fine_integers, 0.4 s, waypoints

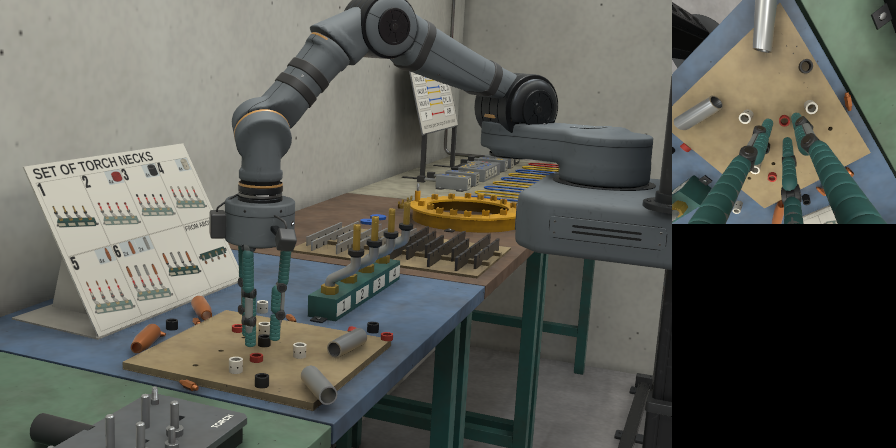R 489 313 46, 1 0 -100, -10 99 0, 35. Base. Camera -122 1406 475, 40 -89 -21, -91 -42 3
48915,31330,4594,-1602,31314,-59,3504,0,0,0

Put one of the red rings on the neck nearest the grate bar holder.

49037,31373,1602,-1597,31314,-54,3502,-1,0,0
